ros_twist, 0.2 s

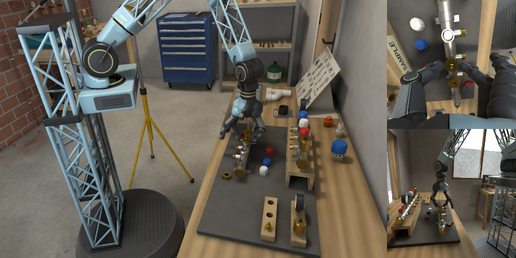R 603 -201 117, -1 0 -100, -83 56 1, 35, tips 0 -30 176, 30 94 176, 0 28 178, -30 94 176. Base. Camera 303 -1137 733, 8 86 -51, 99 -13 -7

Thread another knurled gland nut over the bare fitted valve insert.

twist: {linear: {x: -0.001, y: 0.000, z: 0.047}, angular: {x: 0.00, y: 0.00, z: 0.43}}
gripper: {position: 0.042}
thumb: {thumb_x: 0.000, thumb_y: -0.019, thumb_z: 0.000}
index: {index_x: 0.000, index_y: 0.000, index_z: 0.000}
middle: {middle_x: 0.000, middle_y: 0.018, middle_z: 0.000}
ring: {ring_x: 0.000, ring_y: 0.000, ring_z: 0.000}
cmd_vel: {linear: {x: 0.000, y: 0.000}, angular: {z: 0.00}}
